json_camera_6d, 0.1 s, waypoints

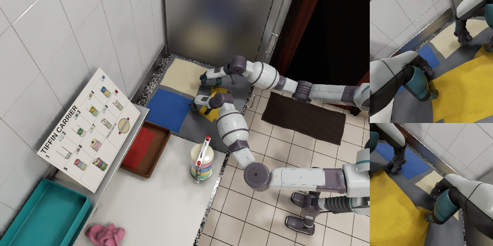R 157 -238 1873, -13 46 88, -97 -24 -2, 50, tips 21 23 153, 30 93 154, 6 93 155. L 96 -79 1786, -7 48 87, 87 46 -19, 50, tips 21 -23 153, 30 -94 155, 5 -93 154. Base. Camera 1519, 0 -51 -86
{"right": {"position": [0.157, -0.238, 1.873], "rotation": [-0.202, 0.853, -0.482, -0.970, -0.242, -0.020], "gripper": 0.050, "thumb": [0.021, 0.023, 0.153], "index": [0.030, 0.093, 0.154], "middle": [0.006, 0.093, 0.155]}, "left": {"position": [0.096, -0.079, 1.786], "rotation": [0.489, -0.746, 0.452, 0.870, 0.457, -0.186], "gripper": 0.050, "thumb": [0.021, -0.023, 0.153], "index": [0.030, -0.094, 0.155], "middle": [0.005, -0.093, 0.154]}, "base": [0.000, 0.000, 0.000]}

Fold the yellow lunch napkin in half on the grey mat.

{"right": {"position": [0.160, -0.238, 1.866], "rotation": [-0.202, 0.852, -0.483, -0.971, -0.239, -0.016], "gripper": 0.050, "thumb": [0.022, 0.023, 0.153], "index": [0.030, 0.093, 0.154], "middle": [0.006, 0.093, 0.154]}, "left": {"position": [0.095, -0.083, 1.783], "rotation": [0.496, -0.742, 0.451, 0.863, 0.478, -0.163], "gripper": 0.050, "thumb": [0.021, -0.022, 0.153], "index": [0.030, -0.093, 0.156], "middle": [0.005, -0.093, 0.155]}, "base": [0.000, 0.000, 0.000]}
